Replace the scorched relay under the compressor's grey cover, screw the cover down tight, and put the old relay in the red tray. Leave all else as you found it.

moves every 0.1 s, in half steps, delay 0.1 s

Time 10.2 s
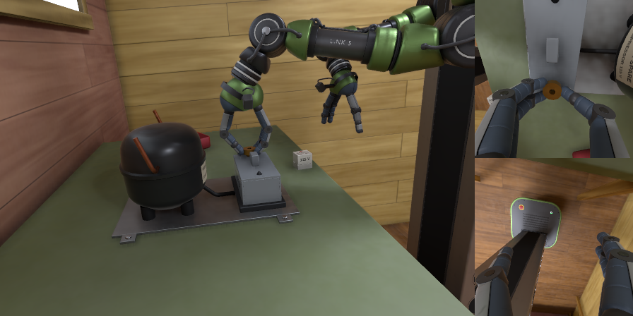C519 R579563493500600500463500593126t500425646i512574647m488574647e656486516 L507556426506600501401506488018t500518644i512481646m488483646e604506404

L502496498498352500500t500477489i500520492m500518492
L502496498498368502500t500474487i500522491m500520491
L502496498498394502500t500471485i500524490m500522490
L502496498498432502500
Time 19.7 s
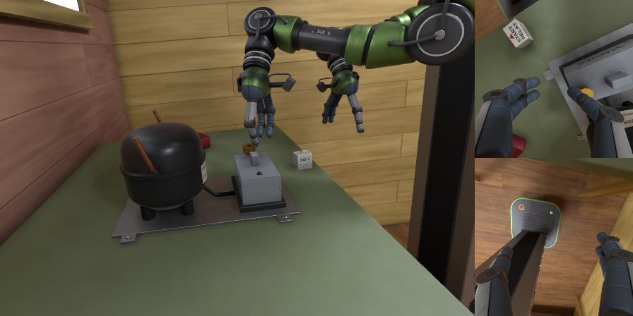C519 R579563493500600500463500593126t500425646i512574647m488574647e656486516 L513553438502600504460505409042t500530645i512470646m488470646e595505410

L441500474t500501500
L465500445
L501504432t500502500
L528510429500504502500
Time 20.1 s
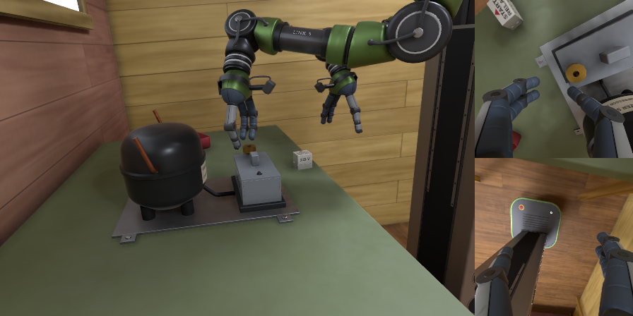C519 R578563494500600500463500593126t500425646i512574647m488574647e656486516 L504553434503600505459505409043t500530645i512470646m488470646e588503412

L531510448500522502500
L521508467500548500500
L506502485500586500500
L499500494500618500500
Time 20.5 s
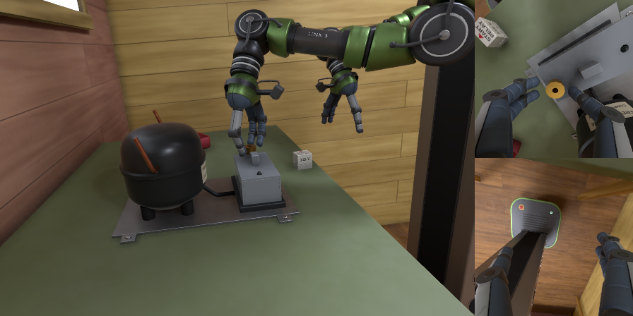C519 R579563493500600500463500593126t500425646i512574647m488574647e656486516 L508555426503600505447506415044t500531645i512470646m488470646e594505408

L498500500500640500500
L498498500502646502500
L500498500501628504500
L498498500501600504500
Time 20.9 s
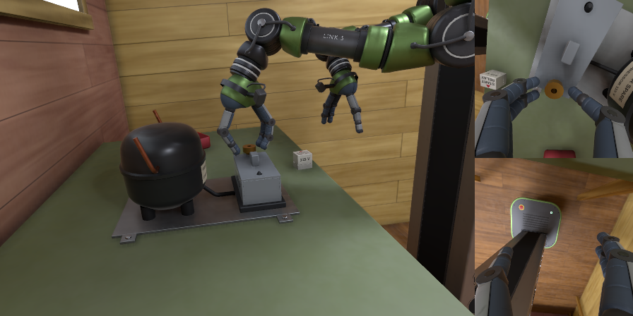C519 R579563493500600500463500593126t500425646i512574647m488574647e656486516 L508555426507600502405507470044t500531645i512470646m488470646e601506405

L498498500499566504500
hold
hold
L502498500500506500500
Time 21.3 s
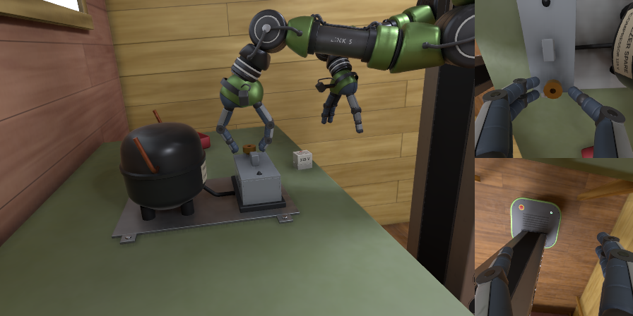C519 R579563493500600500463500593126t500425646i512574647m488574647e656486516 L507555426505600499400505506044t500531645i512470646m488470646e604506403

hold
hold
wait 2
L500500500t500495500i500505500m500505500
hold
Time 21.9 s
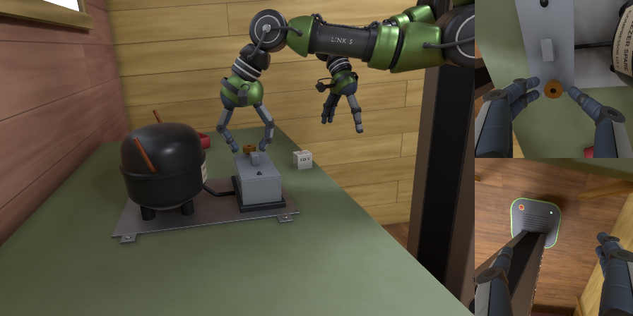C519 R579563493500600500463500593126t500425646i512574647m488574647e656486516 L507554426506600499400506508044t500531645i512470646m488470646e605506403

Li500505500
Lt500496500i500505500m500504500
Lt500496500i500505500m500504500
Lt500496500i500505500m500504500
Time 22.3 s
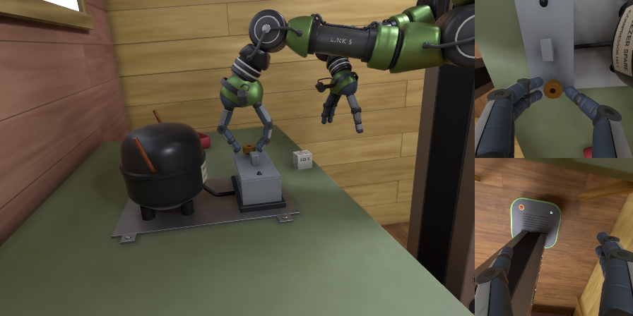C519 R579563493500600500463500593126t500425646i512574647m488574647e656486516 L507555426506600499400506507033t500526645i512476646m488475646e605506403

Lt500496500i500505500m500504500
Lt500496500i500505500m500504500
Lt500496500i500501500m500504500
Lt500501500i500499500m500504500
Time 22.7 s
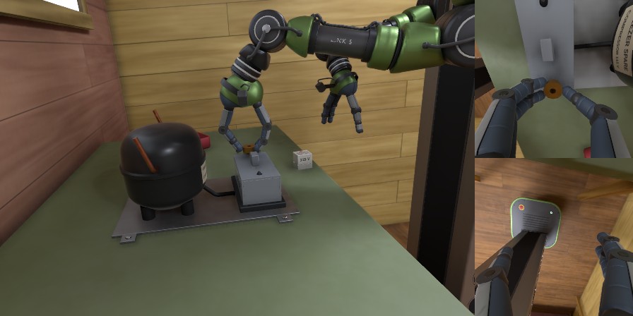C519 R579563493500600500463500593126t500425646i512574647m488574647e656486516 L507555426506600499400506507024t500521645i512481647m488480646e604506403

Lm500501500
Lt500492497i500508497m500505498
Lt500484494i500513496m500511496
Lt500484494i500513496
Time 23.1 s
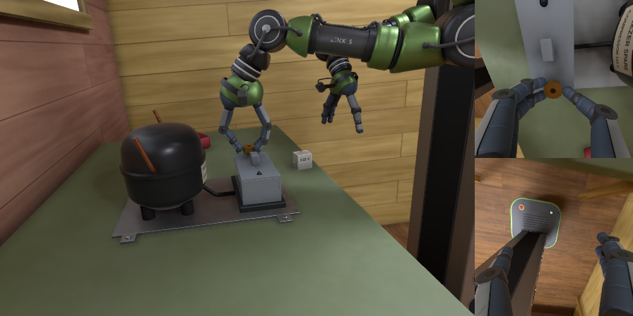C519 R579563493500600500463500593126t500425646i512574647m488574647e656486516 L507555426506600499400506507022t500521645i512481646m488482646e605506403

L500500498500490500500t500486495
L500500498500474500500
L500502498500448500500
L502500498500418500500
